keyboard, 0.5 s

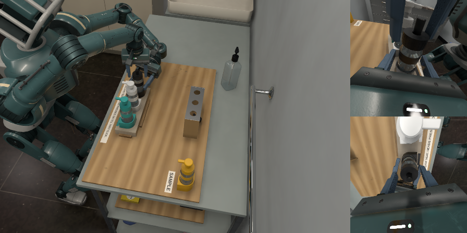R -136 841 920, 0 100 0, -100 0 -5, 60. L -137 905 922, -45 24 -86, -88 0 47, 66. Base. Camera 1004, 3 78 63, 100 -3 0

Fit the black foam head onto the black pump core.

R> d7 r51 s47 i4 q1 z30 L> d21 r59 w40 i4 q6 j1 x24
